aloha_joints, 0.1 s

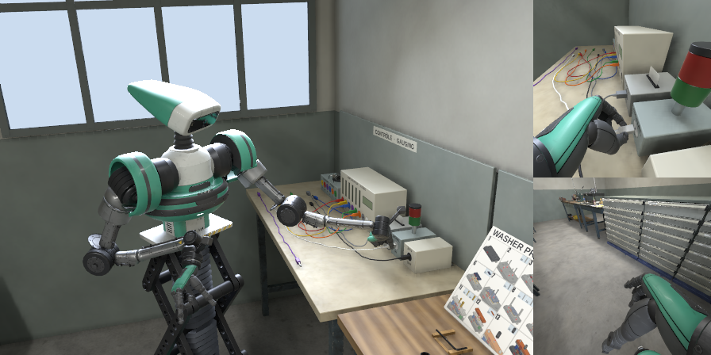R joints -29 18 -36 140 -56 -100 129, 276 -197 91, 60 0 -80, -1 -100 -1, 72, tips 15 -12 123, 15 106 124, 6 43 74, -10 40 66, -22 39 60. L joints 37 17 15 52 -47 -97 144, 454 598 59, 20 56 -81, 92 -38 -3, 0, tips 11 -38 123, 16 -60 126, 7 -45 62, -10 -43 56, -22 -41 51. Torso joints 362. Base. Camera 1245 -833 850, -68 67 -30, 71 70 -5
[0.654, 0.296, 0.265, 0.901, -0.818, -1.689, 2.505, 0.00, 0.011, -0.038, 0.123, 0.016, -0.060, 0.126, 0.007, -0.045, 0.062, -0.010, -0.043, 0.056, -0.022, -0.041, 0.051, -0.501, 0.306, -0.627, 2.445, -0.973, -1.743, 2.252, 0.75, 0.015, -0.012, 0.123, 0.015, 0.106, 0.124, 0.006, 0.043, 0.074, -0.010, 0.040, 0.066, -0.022, 0.039, 0.060, 0.362, 0.000, 0.000, 0.000]

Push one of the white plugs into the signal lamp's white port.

[0.672, 0.300, 0.263, 0.872, -0.818, -1.671, 2.514, 0.00, 0.022, -0.071, 0.107, 0.024, -0.021, 0.104, 0.007, -0.045, 0.062, -0.011, -0.042, 0.056, -0.021, -0.041, 0.051, -0.496, 0.302, -0.627, 2.441, -0.973, -1.745, 2.248, 0.74, 0.015, -0.012, 0.123, 0.016, 0.106, 0.124, 0.006, 0.043, 0.074, -0.010, 0.040, 0.066, -0.021, 0.039, 0.060, 0.362, 0.000, 0.000, 0.000]
